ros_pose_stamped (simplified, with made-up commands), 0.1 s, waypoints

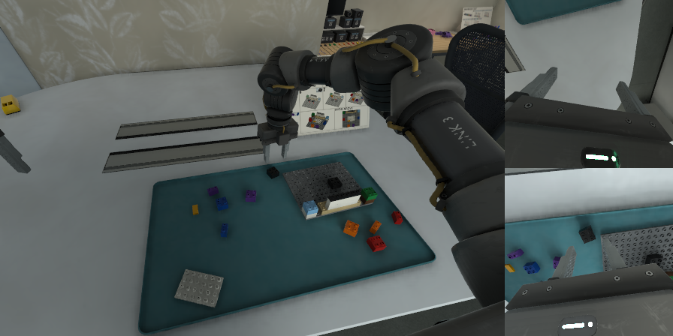R 649 -232 91, 0 0 -100, 9 -100 0, 50. L 450 319 307, 0 0 -100, -90 43 0, 110. Base. Camera 129 -22 581, 69 -18 -70, -25 -97 0
right_pose: {position: {x: 0.6489, y: -0.2318, z: 0.0913}, orientation: {x: -0.999, y: -0.047, z: 0.002, w: 0.002}}
right_gripper: {position: 0.0504}
left_pose: {position: {x: 0.4497, y: 0.3187, z: 0.3073}, orientation: {x: -0.533, y: 0.846, z: 0.000, w: 0.000}}
left_gripper: {position: 0.1100}
base: {forward: 0.0000, left: 0.0000, turn_left: 0.000}

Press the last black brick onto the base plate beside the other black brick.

right_pose: {position: {x: 0.6497, y: -0.2298, z: 0.0715}, orientation: {x: -0.999, y: -0.047, z: 0.001, w: 0.001}}
left_pose: {position: {x: 0.4497, y: 0.3201, z: 0.3068}, orientation: {x: -0.531, y: 0.847, z: 0.000, w: 0.000}}
